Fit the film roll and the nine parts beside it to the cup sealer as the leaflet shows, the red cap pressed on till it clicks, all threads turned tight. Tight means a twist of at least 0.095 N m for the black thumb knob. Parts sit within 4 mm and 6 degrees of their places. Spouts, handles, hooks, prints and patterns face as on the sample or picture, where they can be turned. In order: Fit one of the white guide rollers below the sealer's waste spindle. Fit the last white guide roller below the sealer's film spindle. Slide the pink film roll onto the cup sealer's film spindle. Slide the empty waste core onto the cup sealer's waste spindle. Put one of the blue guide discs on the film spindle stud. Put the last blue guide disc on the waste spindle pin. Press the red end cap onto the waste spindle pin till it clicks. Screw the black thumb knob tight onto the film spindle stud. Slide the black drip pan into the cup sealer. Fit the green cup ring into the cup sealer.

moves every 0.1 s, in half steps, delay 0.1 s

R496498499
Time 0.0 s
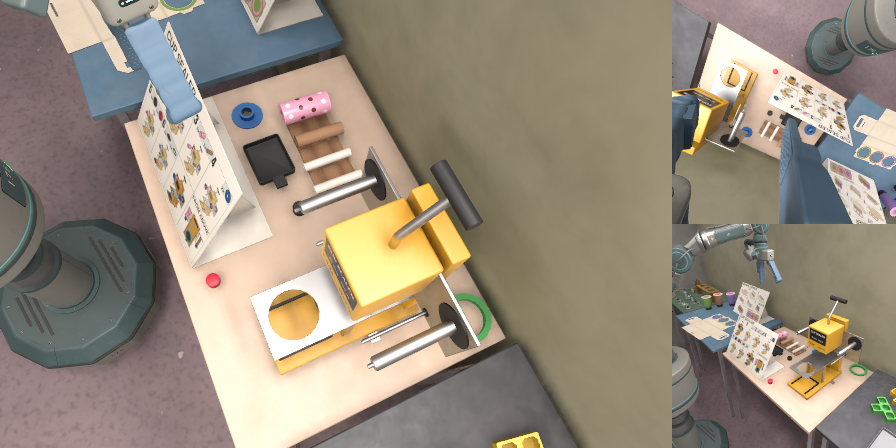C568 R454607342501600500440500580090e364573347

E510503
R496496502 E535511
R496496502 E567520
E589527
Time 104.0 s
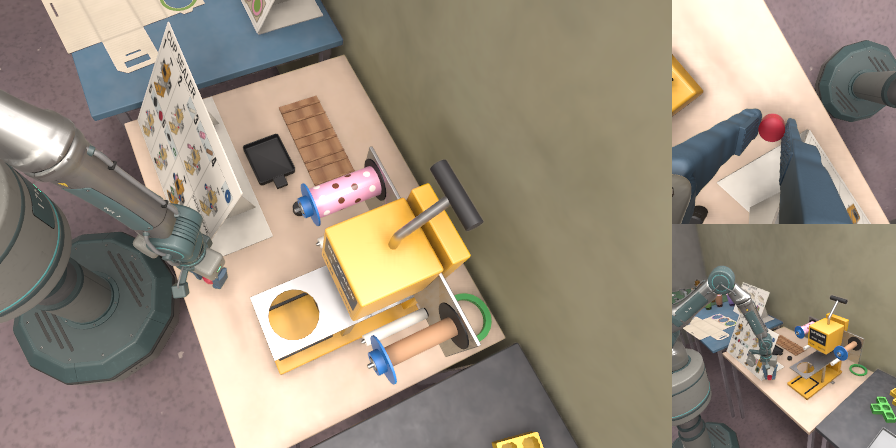C568 R447743317500600500410500543029e404594324

R520458462511506490500
R530442448516508483500
R538430437521512479500
R539424435524514476500
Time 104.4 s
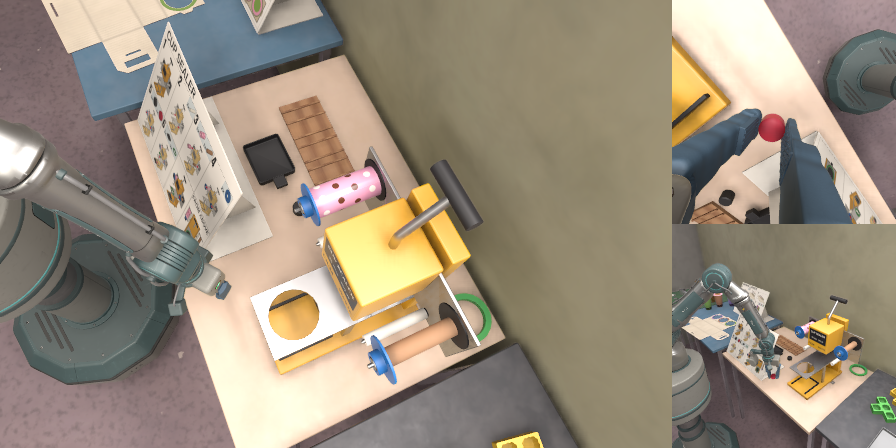C568 R452734309508599508412503547029e399590318

R542424439525514475500
R545426442526512473500
R545432447526512473500
R552434451524512471500
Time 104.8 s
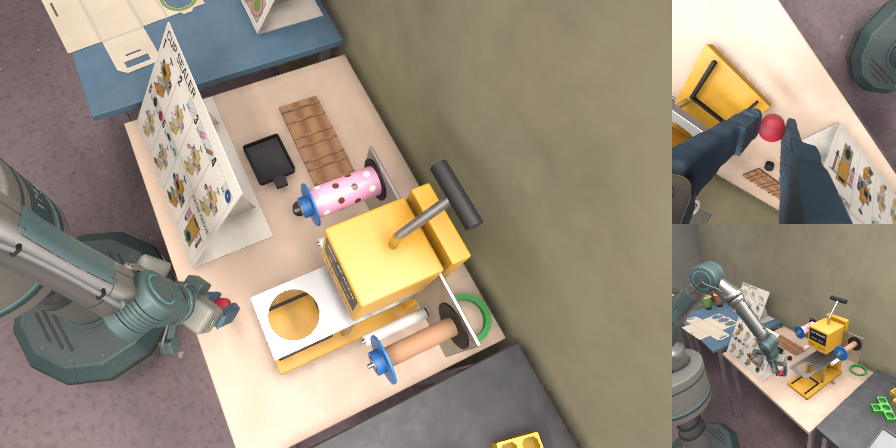C568 R460720296526594524417509556029e391586308

R556440457524512470500
R560446460523510470500
R563452465525510469500
R567456466524510469500
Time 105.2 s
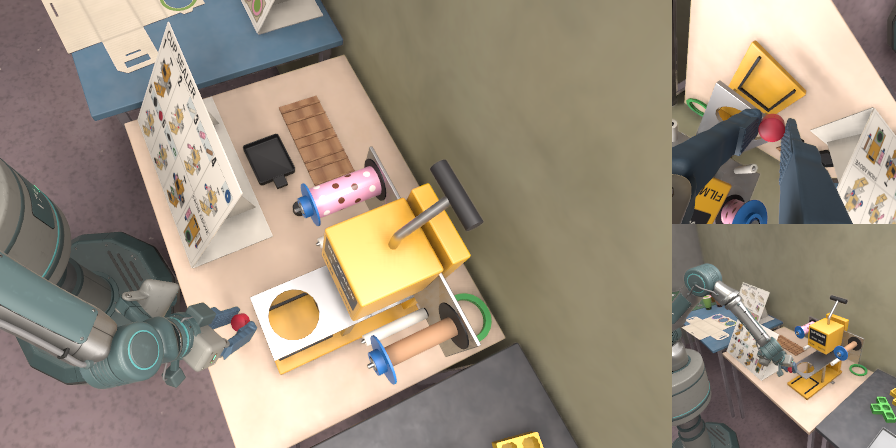C568 R472708287545582535424514564029e387586300

R567460470524510468500
R567462470523510470500
R565462471523510470500
R566464472523512467500
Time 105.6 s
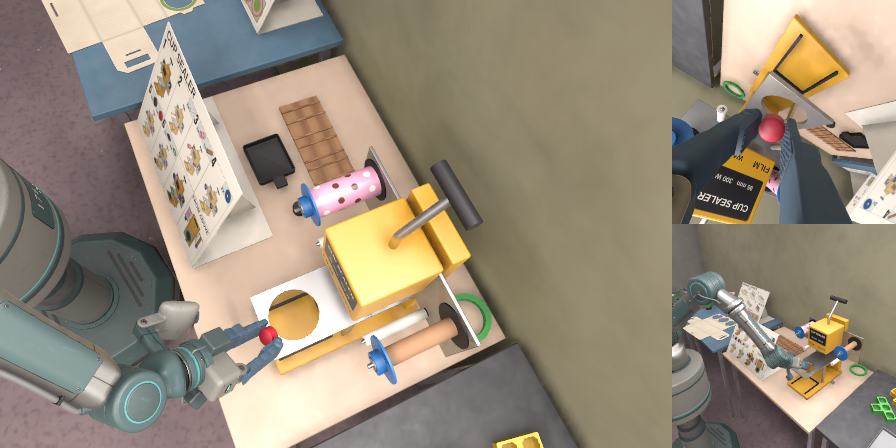C568 R486701281563564544432518571029e389592293

R563464471523512467500
R563464472522512468500
R562462474523510469500
R561464474522510467500
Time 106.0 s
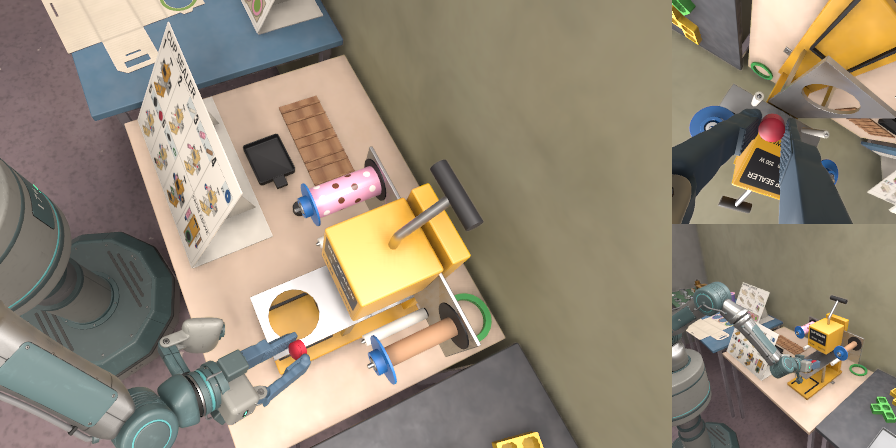C568 R499694275578542547441520579029e393601287

R561466474522512466500
R561464474521512467500
R560464477522510469500
R556466479519510471500
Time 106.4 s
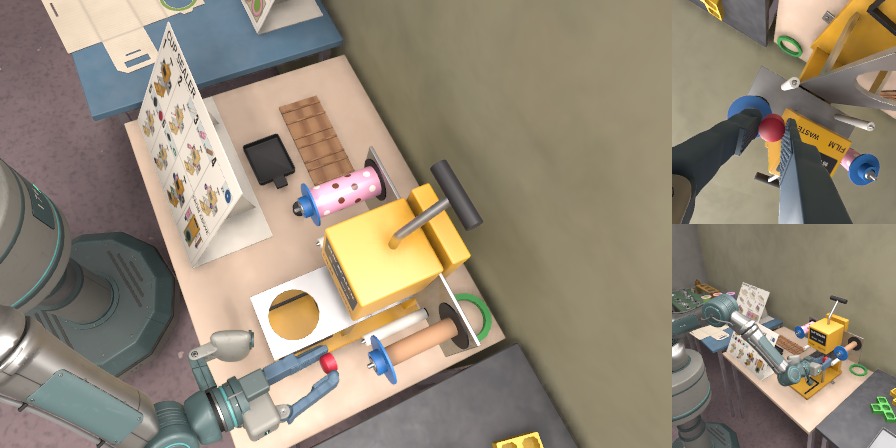C568 R512687270587517546452520585029e398612283

R542476486515508478500
R526482493510506484500
R511490498
hold
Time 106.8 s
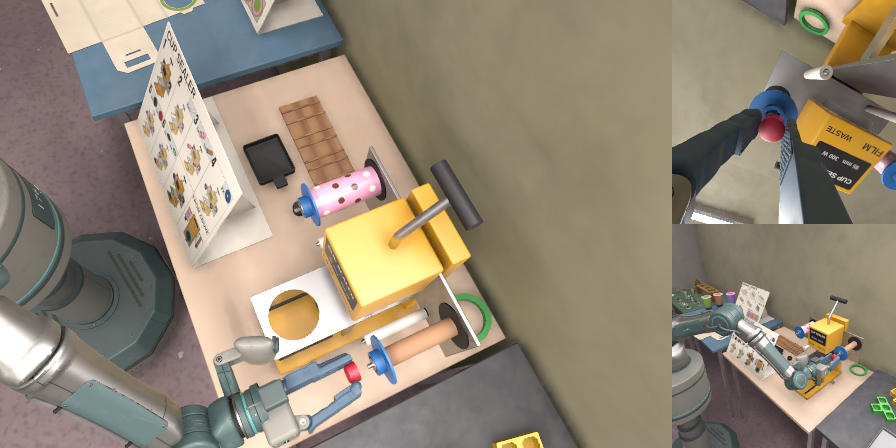C568 R521683267591501543458518589029e402621282

hold
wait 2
R503494503500502500500
R511494505
R514494508
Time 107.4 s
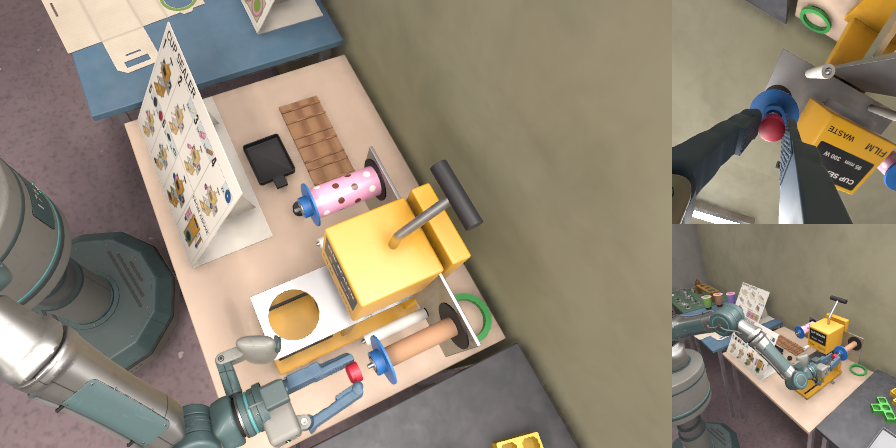C568 R521683267591501542459517589029e403622282

R510496507
R505496504
hold
hold
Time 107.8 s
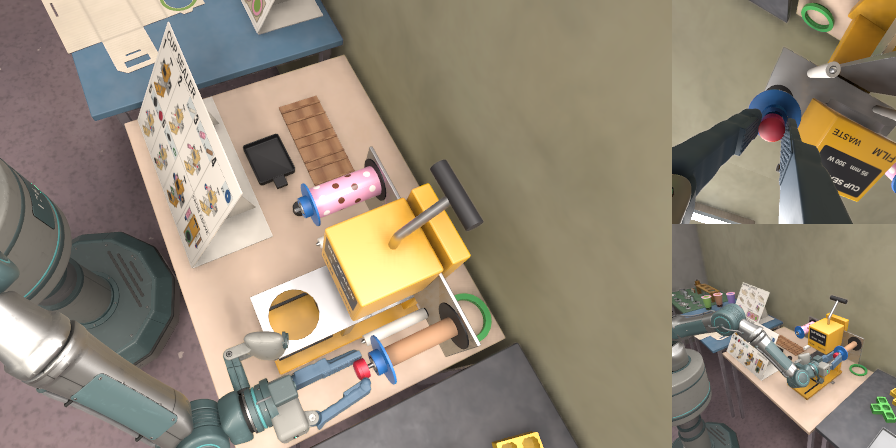C568 R524683268591501542459517590029e404623283

hold
R499496502
R505496504
R507496505
R508496506
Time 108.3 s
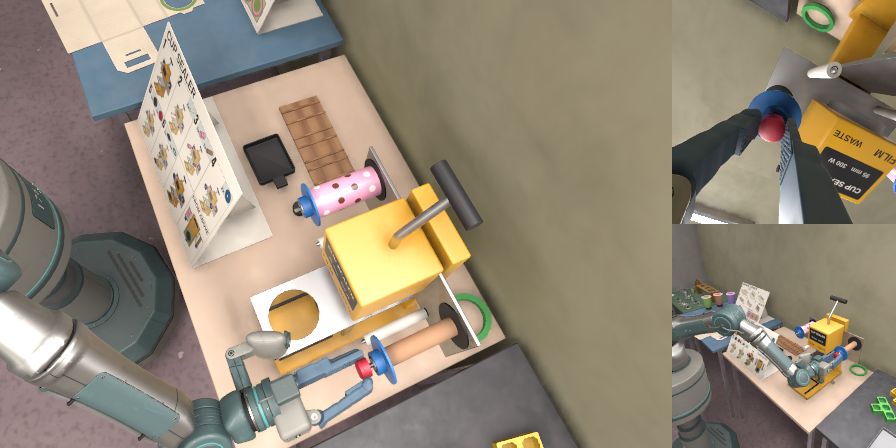C568 R525683269591501542459517590029e404623283

R508496506
R508496506
R509496508
R513496510
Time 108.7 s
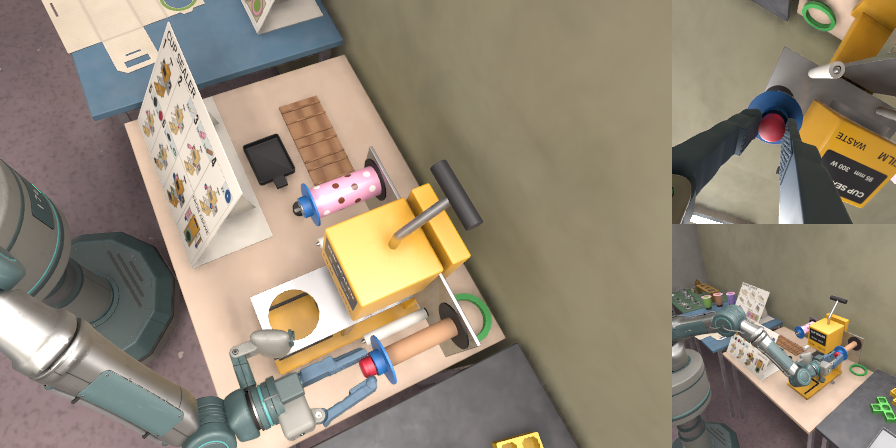C568 R526683269591501541459517590029e405624284

hold
hold
hold
R507496505
R503496503
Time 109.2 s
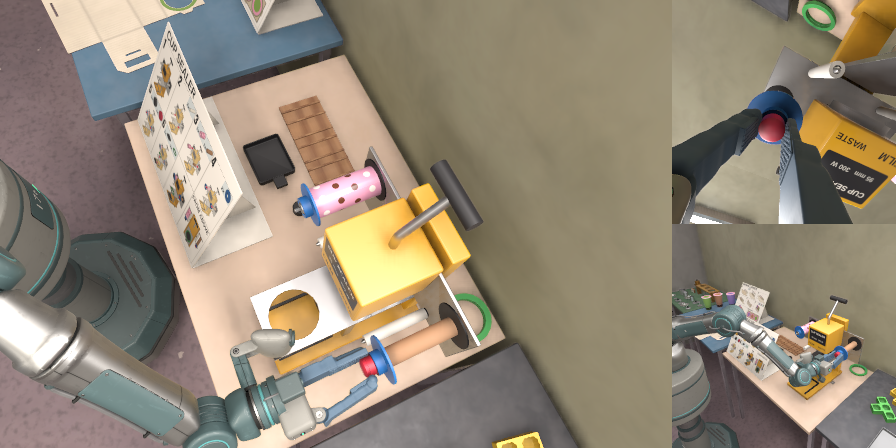C568 R526683269591501541459517590029e405625284

R499496502
R496496500
R493496501
hold
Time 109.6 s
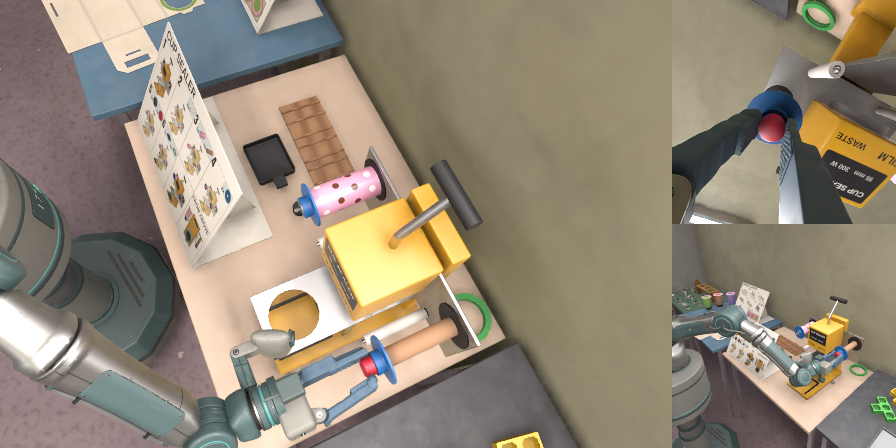C568 R526683269591501542458517589029e405624284

hold
R497496503500502500517
R497496501500500500500
R488496497
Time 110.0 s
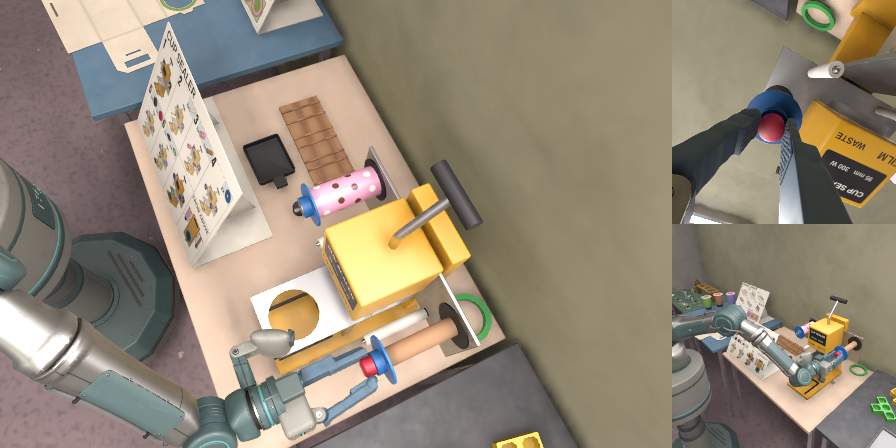C568 R526683269591501542459517589040e405624284

R474496496
R451486503498500506500
R438474520494498515500
R435460548489494526500
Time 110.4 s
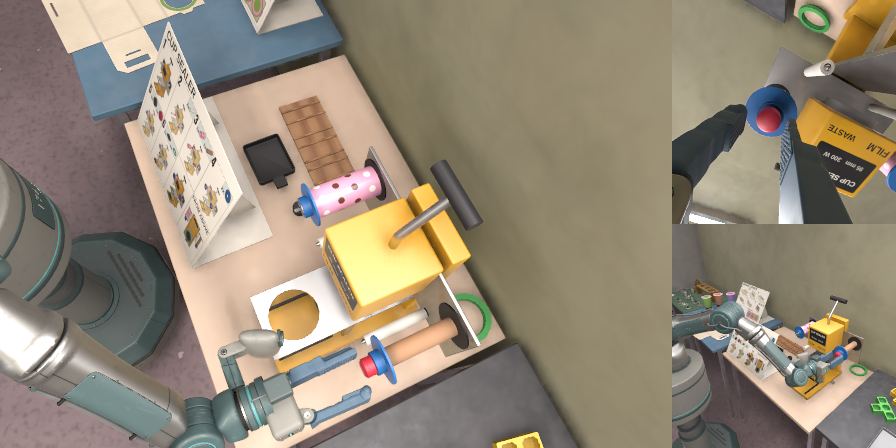C568 R520682269591503542458517589046e403620283

R441454574485492532503
R450450592484492534500
R452454596484492535500
R454456598484492535500
